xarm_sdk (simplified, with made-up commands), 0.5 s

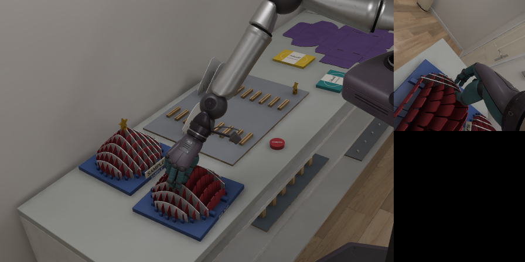R 278 609 111, 16 19 -97, -41 90 11, 19, tips 15 29 124, 23 63 126, 6 63 125, -10 41 66, -21 39 59. Base. Camera -657 1034 997, 73 -38 -57, -51 -86 -7
arm.set_servo_cartesian([278.4, 609.2, 110.8, 173.4, 13.1, -156.8])
arm.set_gripper_position(166)
arm.move_thumb(14.5, 29.3, 124.1)
arm.move_index(23.2, 63.1, 125.7)
arm.move_middle(6.1, 62.9, 125.1)
arm.move_ring(-9.8, 40.6, 65.5)
arm.move_little(-21.0, 39.4, 59.1)
base.move(0.0, 0.0, 0.0)

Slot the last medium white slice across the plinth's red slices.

arm.set_servo_cartesian([286.6, 602.3, 169.6, 172.7, 12.6, -159.5])
arm.set_gripper_position(159)
arm.move_thumb(15.1, 30.8, 124.1)
arm.move_index(23.9, 63.6, 125.7)
arm.move_middle(6.1, 63.9, 124.5)
arm.move_ring(-9.8, 40.6, 65.7)
arm.move_little(-21.5, 39.4, 58.5)
